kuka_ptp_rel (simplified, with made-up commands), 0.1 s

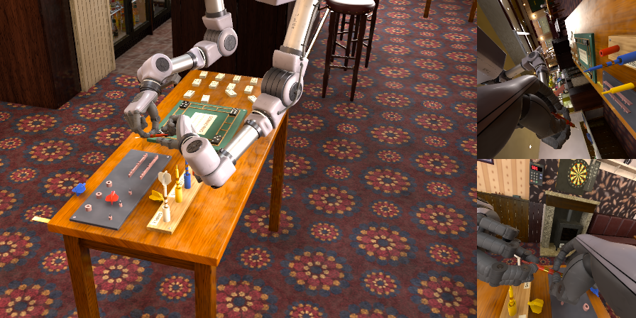R joints -13 -8 102 -152 45 167, 432 -23 188, 15 46 -87, 98 4 19, 0, tips 16 37 109, 21 53 110, 5 45 62, -12 43 56, -28 40 51. L joints 17 2 49 -103 109 -8, 413 22 206, 24 -93 -29, 93 31 -20, 18, tips 15 -31 124, 22 -64 125, 5 -63 125, -11 -40 66, -27 -38 60. Torso joints 657. Base. Camera 1235 1061 940, -63 -58 -52, -69 73 2

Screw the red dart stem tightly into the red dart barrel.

L: PTP_REL {A1 -0.19, A2 -0.48, A3 -3.84, A4 5.85, A5 -0.68, A6 5.50}
L: GRIP(18.0)
